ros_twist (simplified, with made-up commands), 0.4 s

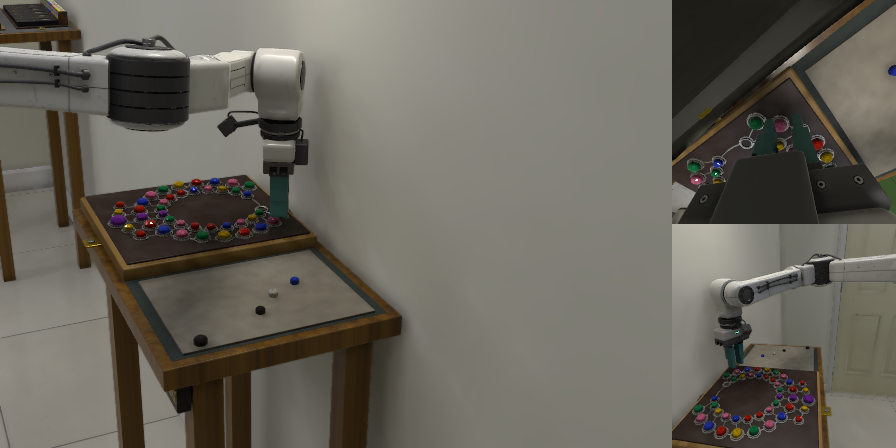R 899 -123 60, 0 0 -100, -64 -77 0, 22. Base. Camera 108 -1163 600, 61 69 -40, 76 -65 4

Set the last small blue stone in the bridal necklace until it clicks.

twist: {linear: {x: -0.092, y: -0.186, z: 0.009}, angular: {x: 0.00, y: -0.01, z: 0.52}}
gripper: {position: 0.022}
cmd_vel: {linear: {x: 0.000, y: 0.000}, angular: {z: 0.000}}
